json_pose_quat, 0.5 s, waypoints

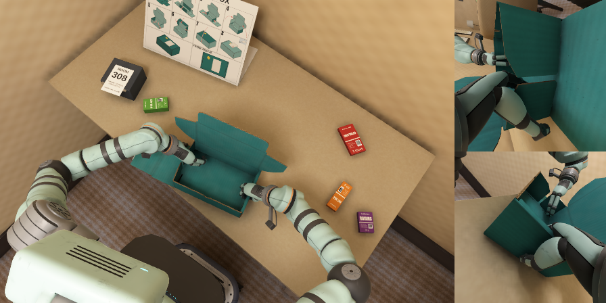R 443 -27 22, 0 13 -99, -1 99 13, 4, tips 13 31 104, 24 45 104, 4 49 105. L 454 199 51, 56 3 -83, 10 99 10, 61, tips 10 3 102, 17 -72 105, 4 -69 105. Base. Camera 175 -142 1144, 30 22 -93, 57 -82 -1
{"right": {"position": [0.443, -0.027, 0.022], "rotation": [0.000, 0.005, -0.998, -0.067], "gripper": 0.004, "thumb": [0.013, 0.031, 0.104], "index": [0.024, 0.045, 0.104], "middle": [0.004, 0.049, 0.105]}, "left": {"position": [0.454, 0.199, 0.051], "rotation": [0.290, 0.064, 0.954, 0.033], "gripper": 0.061, "thumb": [0.010, 0.003, 0.102], "index": [0.017, -0.072, 0.105], "middle": [0.004, -0.069, 0.105]}, "base": [0.000, 0.000, 0.000]}

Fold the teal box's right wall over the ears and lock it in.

{"right": {"position": [0.443, -0.036, 0.022], "rotation": [0.001, 0.005, -0.997, -0.073], "gripper": 0.000, "thumb": [0.018, 0.061, 0.088], "index": [0.016, 0.031, 0.097], "middle": [0.004, 0.040, 0.101]}, "left": {"position": [0.432, 0.223, 0.112], "rotation": [0.167, -0.179, 0.965, -0.094], "gripper": 0.056, "thumb": [0.013, -0.005, 0.104], "index": [0.018, -0.074, 0.105], "middle": [0.004, -0.073, 0.105]}}
